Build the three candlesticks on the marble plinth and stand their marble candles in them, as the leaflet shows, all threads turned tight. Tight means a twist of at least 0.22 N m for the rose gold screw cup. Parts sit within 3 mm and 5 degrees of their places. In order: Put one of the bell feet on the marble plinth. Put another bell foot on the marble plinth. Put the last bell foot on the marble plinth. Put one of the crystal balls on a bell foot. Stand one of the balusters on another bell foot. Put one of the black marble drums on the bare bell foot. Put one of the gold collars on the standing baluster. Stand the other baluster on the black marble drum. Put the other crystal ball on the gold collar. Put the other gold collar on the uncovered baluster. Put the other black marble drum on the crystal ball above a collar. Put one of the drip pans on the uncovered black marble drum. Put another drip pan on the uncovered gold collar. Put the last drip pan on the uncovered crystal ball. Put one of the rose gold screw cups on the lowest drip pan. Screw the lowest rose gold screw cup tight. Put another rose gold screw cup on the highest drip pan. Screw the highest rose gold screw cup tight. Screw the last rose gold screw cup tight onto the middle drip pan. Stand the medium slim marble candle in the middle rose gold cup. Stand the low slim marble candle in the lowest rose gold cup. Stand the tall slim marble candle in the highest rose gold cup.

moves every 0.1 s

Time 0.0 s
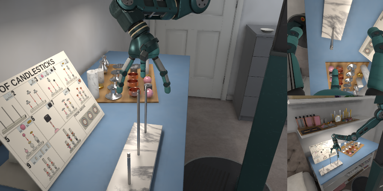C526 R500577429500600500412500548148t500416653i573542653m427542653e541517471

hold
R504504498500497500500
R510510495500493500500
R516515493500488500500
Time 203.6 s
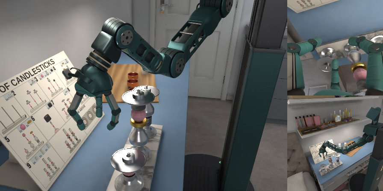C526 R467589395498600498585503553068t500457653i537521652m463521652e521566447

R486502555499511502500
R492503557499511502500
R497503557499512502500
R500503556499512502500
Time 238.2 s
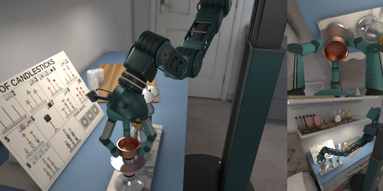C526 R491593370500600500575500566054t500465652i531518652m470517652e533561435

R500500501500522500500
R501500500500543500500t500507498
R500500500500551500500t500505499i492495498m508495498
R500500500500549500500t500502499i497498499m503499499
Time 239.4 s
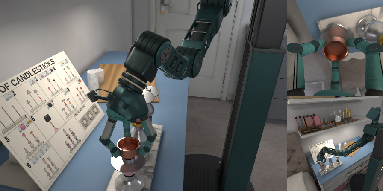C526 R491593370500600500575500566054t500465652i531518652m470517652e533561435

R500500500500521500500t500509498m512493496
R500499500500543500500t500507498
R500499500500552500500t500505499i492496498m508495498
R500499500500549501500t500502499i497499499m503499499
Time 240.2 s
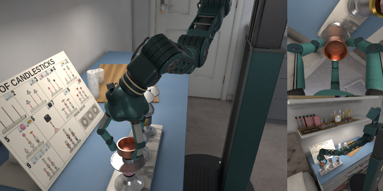C526 R491593370500600500600500506056t500464652i532519652m469518652e536551429

R500500501500448500500t500500501i499500500m501500500
R499500501499452500500t500505500i494497499m506496499
R499500500499463500500t500509498i489494497m511493497
R499500500500492500500t500510497i487492496m513492496
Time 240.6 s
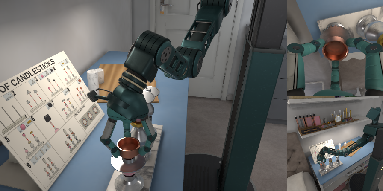C526 R491593370500600500575500566053t500466652i531518652m470517652e533561435

R499500501500521500500t500507498i490494497m511494497
R500500500500543500500t500505498i492496498m508495497
R500500500500552500500t500503499i495497499m506497498
R500500500501549500500t500501500i498499500m502499500
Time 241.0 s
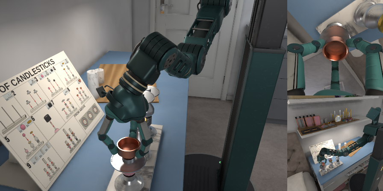C526 R491593370501600499597500523053t500466652i531518652m470517652e535555431

R500499501501537501500t500500501i501500500m499500500
R500499501500508501500t500499500m499501500
R500500500500479500500t500498500i502501500m499501500
R500501500500458500500i502501500m498501500
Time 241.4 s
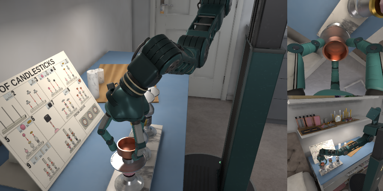C526 R491593370500600500600500506056t500464652i532519652m469518652e536552429

R500500500500448500500t500501500i500500501m501500500
R500500501500451500500t500505499i494497499m505497499
R499499500499463500500t500509498i489494497m511494497
R499500500499492500500t500511497i487492496m513492496
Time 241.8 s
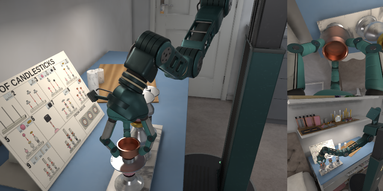C526 R491593370500600500575500566054t500465652i531518652m470517652e533561435

R500500500500521500500t500509497i490494496m511493496
R501500500500543500500t500506498i492496498m509495497
R500500500500552500500t500504499i495497499m506496498
R500499500500549500500t500502500i498499500m502499500
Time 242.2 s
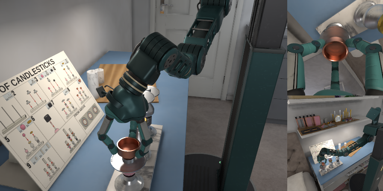C526 R491593370500600500597500523053t500466652i531518652m470517652e535555431

R500499500500538500500t500499500i501500500m499500500
R500499500500508501500t500499500m499501500
R501500500500478500500t500498500i501501500m498501500
R501501500501457500500t500498500i501501500m498501500
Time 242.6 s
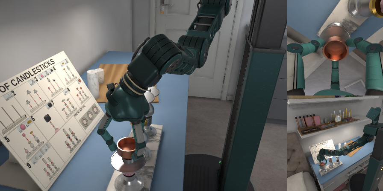C526 R491593370500600499600500507056t500464652i532518652m469518652e536552429

R500500500500449500500t500500501i500500501m501500500
R499499501500451500500t500505499i495497499m506497499
R499499501500463500500t500509498i489494497m511494497
R499500500500492500500t500511497i486492496m514492496
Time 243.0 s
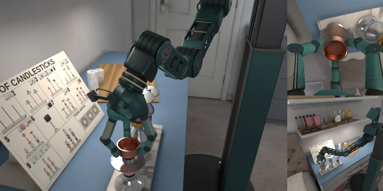C526 R491593370500600500575499566054t500465652i531518652m470517652e533561435

R499500500499521500500t500509498i489494497m511494497
R500500500500543500500t500506498i491495497m509495497
R500500500500552500500t500504499i494497498m506497498
R500500500500549501500t500502500i498499500m502499500
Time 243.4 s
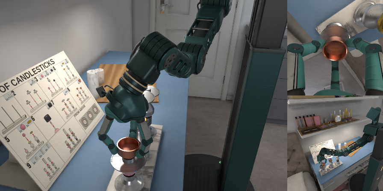C526 R491593370501600500597499523053t500465652i531518652m470517652e535555431

R500500500500537501500t500499500i501500500m499500500
R500500500500508500500m499501500
R500500500500479500500t500498500i501501500m498501500
R500500500500458500500t500498500i502501500m498501500
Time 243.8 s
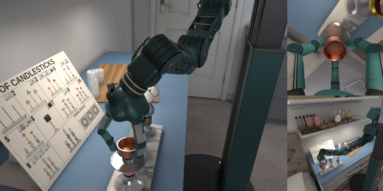C526 R491593370500600500600500506056t500464652i532519652m469518652e536552429

R500500500500448500500t500501500i499500500m500500501
R499500501500451500500t500505499i494497499m506497499
R499500501500460500500t500509498i489494497m511494497
R499499500500477500500t500511497i487492496m513492495
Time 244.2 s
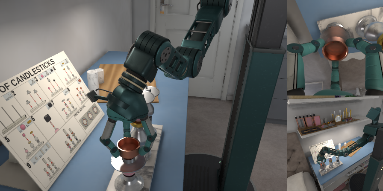C526 R491593370500600500574500567053t500465652i531518652m470517652e533561435

R500499500499491500500t500509497i489494496m511494496
Rt500506498i491495497m509495497
Rt500505499i493496498m507496498
Rt500504499i494497498m506496498
hold
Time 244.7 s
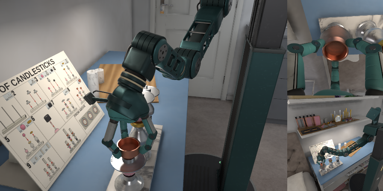C526 R491593370500600500569500573053t500465652i531518652m470517652e533562436

hold
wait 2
R500498500500515500500
R500498501500532500500
R500499500501545500500
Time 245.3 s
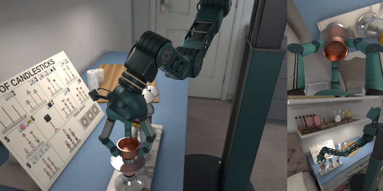C526 R491593370501600499587500549053t500465652i531518652m470517652e534560434

R500499500501551500500t500504499i495497499m505497499
R500498500500549501500t500501500i498499500m502499500
R500498500500538501500t500499500i501500500m499500500
R500498500500508500500t500499500m499501500
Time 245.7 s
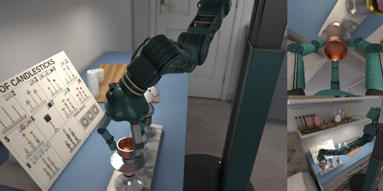C526 R491593370500600500600500491055t500464652i532518652m469518653e536548428

R501499500500478500500t500498500i501501500m498501500
R501501501500457500500t500498500i501501500m498501500
R500501501500449500500t500500501i500500501m501500500
R499500501500451500500t500505499i495497499m506497499
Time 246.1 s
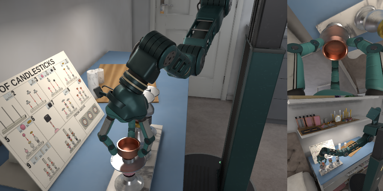C526 R491593370500600500587500550058t500463653i533519653m468518652e535558433

R499500500499463500500t500509498i489494497m511494497
R499500500499492500500t500511497i486492496m514492496
R500500500500521500500t500508498i489494497m511493497
R500500500500543500500t500506498i491495497m510495497
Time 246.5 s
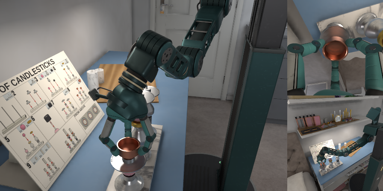C526 R491593370500600500587500550052t500466652i531518652m470517652e534560434

R500500500500552500500t500504499i494497498m506496498
R500500500500549500500t500502500i498499500m502499500
R500500500500537501500t500499500i500500501m499500500
R500499500500508501500t500499500i501500500m499501500
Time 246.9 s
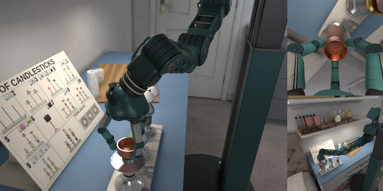C526 R491593370500600499600500492055t500465652i532518653m469518653e536549428

R500500500501479500500t500498500i501501500m498501500
R500501500501458499500t500498500i502501500m498501500
R500500500500449500500t500501500i499500500m501500500
R499500501499451500500t500505499i494497498m506496498
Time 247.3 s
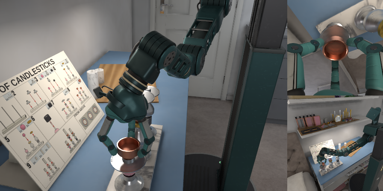C526 R491593370500600500587500550057t500463652i533519653m468518653e535558432

R499499501499462500500t500509498i489493497m511494497
R500499501500491500500t500501500i499499500m501499500
R500500500500521500500t500503499i495497499m506497499
R500500500500543500500t500507498i491495497m510494497
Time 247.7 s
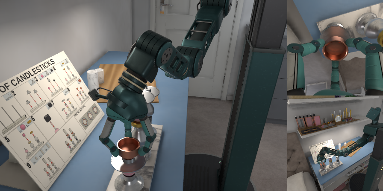C526 R491593370501600500587500550054t500465652i531518652m470517652e534560434

R500500500500552500500t500506499i492496498m508495498
R500499500500549501500t500502500i498499500m502499500
R500499500500538501500t500499500i501501500m499501500
R500499500500508500500t500498500i502501500m498501500
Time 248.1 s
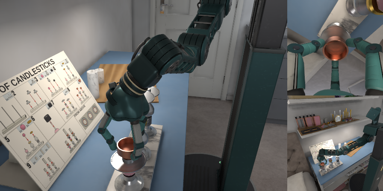C526 R491593370500600500600500491055t500465652i532518652m469518653e536548428

R500500500500478500500t500497500i502501500m497501500
R500500501500457500500t500497500i502501500m497502500
R500500501500449500500t500502500i498499500m502499500
R499500500500452500500t500504499i495497499m505497499
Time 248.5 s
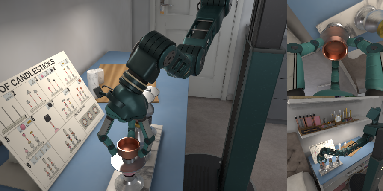C526 R491593370500600500587500550058t500463652i533519652m468519653e535558433

R499500500500463500500t500509498i490494497m511494497
R500499500500492500500t500501500i499500500m501500500
R500500500500521500500t500503500i495497499m505497499
R501500500500542500500t500507498i491495497m510494497
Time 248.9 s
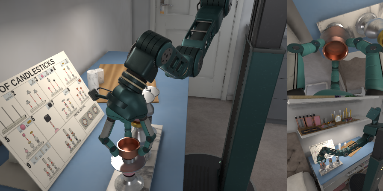C526 R491593370500600500587499550054t500465652i531518652m470518652e534560434

R501500500500552500500t500507498i491495497m509495497
R500500500500549501500t500502499i498499499m502499499
R500499500500538501500t500499500i501501500m499501500
R500499500500509501500t500498500i502501500m498501500
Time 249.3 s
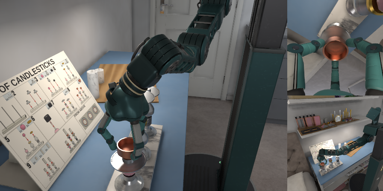C526 R491593370500600500600500491055t500465652i532518652m469518652e536548428

R500499500500479500500t500497500i502501500m498501500
R500500501500457499500t500497500i502501500m497502500
R500500501500448500500t500502500i498499500m501499500
R500500501500451501500i497498500m503498500
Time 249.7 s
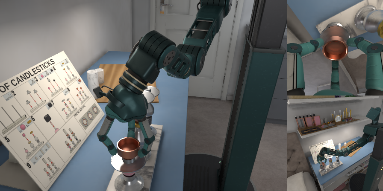C526 R491593370500600500587500550058t500463652i533519652m468519652e535558433

R500500500500463501500t500507499i492495498m509495498
R499500500500492500500t500499500i498499500m501499500
R499500500500521499500t500503499i496498499m503498499
R500500500500543499500t500506498i492495498m508495497
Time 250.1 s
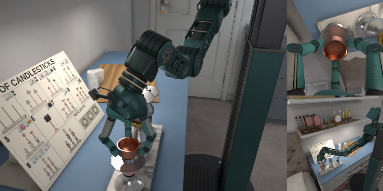C526 R491593370501600500587499550054t500465652i531518652m469518652e534560434

R500500500500552500500m508495498
R500500500500549501500t500502500i498499500m502499500
R500499500500537501500t500498500i501501500m499501500
R500499500500508501500t500497500i502501500m498501500
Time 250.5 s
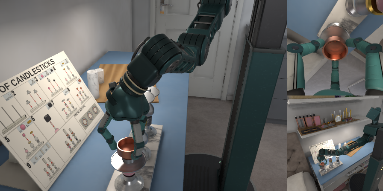C526 R491593370500600500600500492056t500464652i531518652m469518652e536548428

R500500500500479500500t500497500i503502500m498501500
R500501500500457500500i502501500m498501500
R499500500500448500500t500502500i498499500m502499500
R499500501500451500500t500502500i497498500m503498500
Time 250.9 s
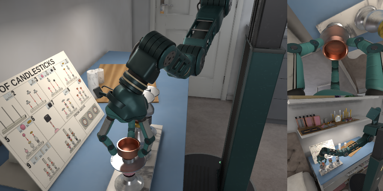C526 R491593370500600500586500550058t500463652i533519652m468518652e535558433

R499499501500463500500t500505499i492495498m508495498
R500500500500492500500t500499500i500500501m500500501
R500500500500522500500t500503500i496498499m505497499
R500500500500543500500t500506499i492495498m510495497
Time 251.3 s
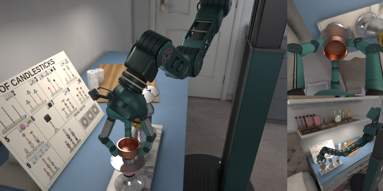C526 R491593370501600500587500549054t500464652i531518652m470517652e534560434

R500500500500552500500t500509498i489494496m512493496
R500500500500549501500t500505499i493496498m507496498
R500499500500537501500t500499500i499499500m501500500
R500499500500508500500t500496500i503502500m496502500
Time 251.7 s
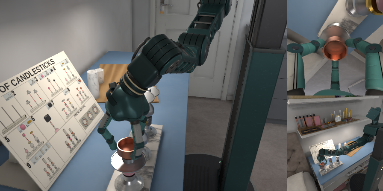C526 R491593370500600500600500492054t500464652i531518652m470518652e536548428

R500500500500479500500t500496500i504502500m496503500
R500500500500458500500t500496500i504502500m496503500
R500500500500448500500t500502500i498499500m502499500
R499500501500451500500t500502500
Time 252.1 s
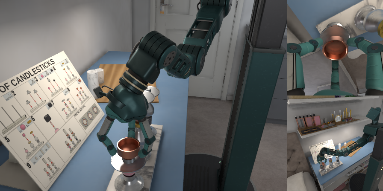C526 R491593370500600500587500550060t500462652i533519652m467519652e535558433

R499500501499460500500t500506499i492495498m508495498
R499499500499477500500t500503500i498499500m502499500
Ri497498499m503498499
R500500500500499500500t500505499i492495498m508495498
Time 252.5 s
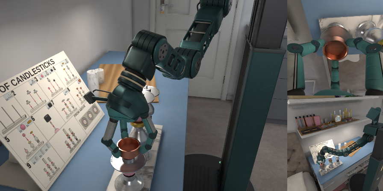C526 R491593370500600500569500572054t500465652i531518652m470518652e533562436

Rt500508498i487493496m513493496
R500500500500502500500
R500500500500515500500
R500500500500530500500t500506498i490494497m510494497
R500500500500544500500t500505498m510495497
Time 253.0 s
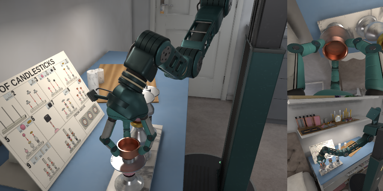C526 R491593370500600500583500556052t500466652i530517652m470517652e534560434

R500500500500552500500t500504499i493496498m507496498
R500500500500549500500t500501500i498499500m502499500
R500499500500537500500t500499500i501500500m499500500
R500499500500508500500t500499500m499501500
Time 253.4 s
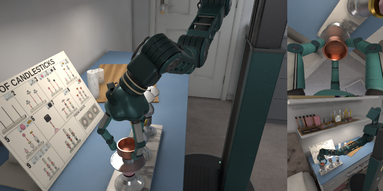C526 R491593370500600499600500494054t500465652i531518652m469518652e535549428

R500500499500479500500t500498500i501501500m499501500
R500501500500457500500t500498500i502501500m498501500
R500500500500448500500i500500501m501500500
R500500501500451500500t500504500i495497499m505497499
